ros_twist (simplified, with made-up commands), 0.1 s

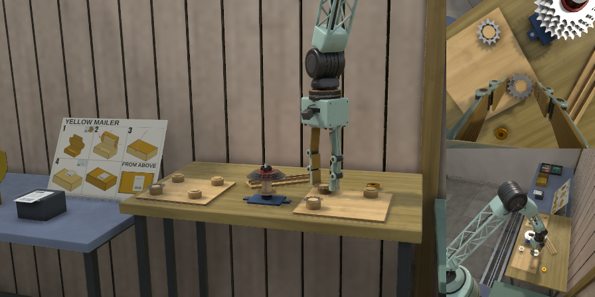R 502 -529 51, 0 0 -100, 78 -62 0, 70. Base. Camera 228 912 463, 37 -90 -21, -93 -37 -4

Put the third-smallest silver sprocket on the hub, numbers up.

twist: {linear: {x: 0.000, y: 0.000, z: 0.000}, angular: {x: 0.00, y: 0.00, z: 0.00}}
gripper: {position: 0.054}
cmd_vel: {linear: {x: 0.000, y: 0.000}, angular: {z: 0.00}}
